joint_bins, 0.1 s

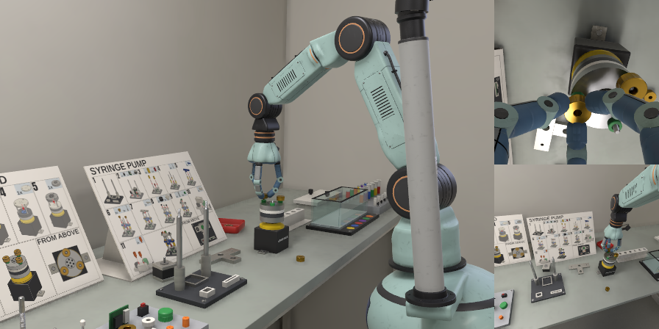R joints 13 13 104 1 56 -171, 440 -99 1062, 0 -1 -100, -92 38 -1, 17, tips 0 -15 146, 15 8 146, -14 8 146. Torso joints 290. Base. Camera -259 1156 1340, 51 -85 -13, -86 -52 1

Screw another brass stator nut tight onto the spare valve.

128 129 128 128 127 128 3 128 128 128 128 128 128 128 128 128 128 128 128 128
